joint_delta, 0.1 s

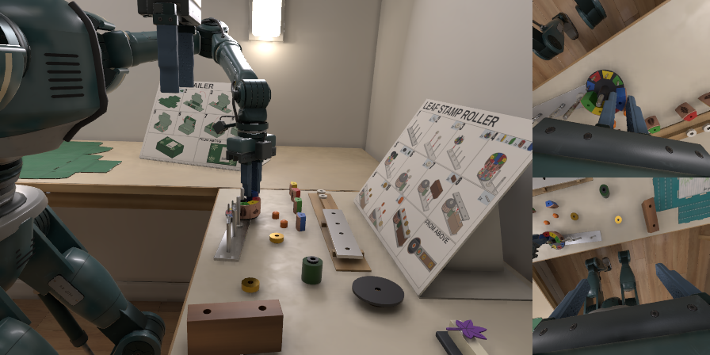R joints 125 46 -91 122 -57 97 -102, 317 -153 305, 0 0 -100, 0 -100 0, 110. L joints 104 35 -120 110 -86 65 27, 418 141 60, 1 -1 -100, 69 72 0, 17. Torso joints 339. Base. Camera 410 -676 328, 5 96 -28, 100 -4 3

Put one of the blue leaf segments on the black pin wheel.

L492495503491497499439497 B500500500
